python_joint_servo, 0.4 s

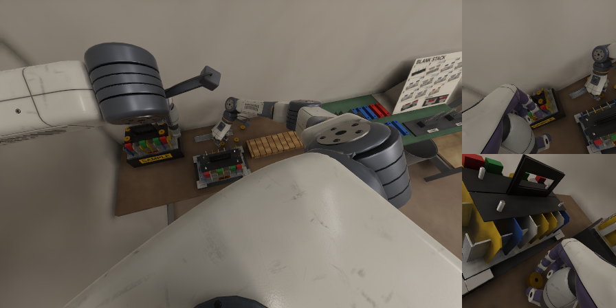R joints 40 44 -61 63 105 -66 -99, 499 -283 19, 0 2 -100, -11 99 2, 12, tips 15 26 124, 16 62 125, 6 44 71, -10 40 63, -21 39 56. L joints 100 9 -84 122 66 -97 97, 392 -82 418, 0 0 -100, -97 24 0, 15, tips 15 -26 124, 15 -68 126, 7 -44 74, -10 -40 66, -22 -39 59. Torso joints 889. Base. Head -38 61. Camera 102 -40 733, 38 -30 -87, -61 -79 0
right.servo_j([0.692, 0.767, -1.070, 1.092, 1.831, -1.157, -1.723])
right.gripper.move(0.012)
right.move_thumb(0.015, 0.026, 0.124)
right.move_index(0.016, 0.062, 0.125)
right.move_middle(0.006, 0.044, 0.071)
right.move_ring(-0.010, 0.040, 0.063)
right.move_little(-0.021, 0.039, 0.056)
left.servo_j([1.747, 0.158, -1.463, 2.129, 1.146, -1.692, 1.695])
left.gripper.move(0.015)
left.move_thumb(0.015, -0.026, 0.124)
left.move_index(0.015, -0.068, 0.126)
left.move_middle(0.007, -0.044, 0.074)
left.move_ring(-0.010, -0.040, 0.066)
left.move_little(-0.022, -0.039, 0.059)
torso.move(0.889)
base.move(0.000, 0.000, 0.000)
head.move(-0.657, 1.064)

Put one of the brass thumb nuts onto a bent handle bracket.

right.servo_j([0.708, 0.829, -1.058, 1.220, 1.822, -1.174, -1.629])
right.gripper.move(0.000)
right.move_thumb(0.016, 0.039, 0.121)
right.move_index(0.018, 0.050, 0.121)
right.move_middle(0.006, 0.044, 0.067)
right.move_ring(-0.010, 0.040, 0.059)
right.move_little(-0.021, 0.040, 0.053)
left.servo_j([1.747, 0.158, -1.463, 2.130, 1.146, -1.692, 1.696])
left.move_index(0.015, -0.067, 0.125)
left.move_middle(0.006, -0.043, 0.074)
left.move_little(-0.021, -0.039, 0.059)
